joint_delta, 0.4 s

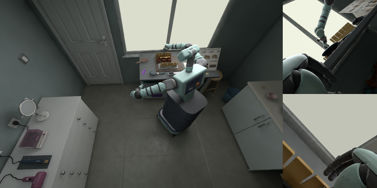R joints 99 45 -102 57 -131 64 -116, 738 -276 863, 7 -4 -100, 85 -52 8, 23, tips 12 22 104, 17 57 105, 4 57 106. L joints 43 71 -80 76 -137 -67 -134, 463 296 706, 35 -60 -71, -24 68 -69, 18, tips 13 -24 105, 18 -55 105, 3 -55 106. Torso joints 181. Base. Camera -398 812 1996, 49 -28 -82, -54 -84 -4

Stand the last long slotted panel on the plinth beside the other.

R494495497498494494504499t500500500 L500500500500500500500501t500500500i500499500m500500500 B500500500
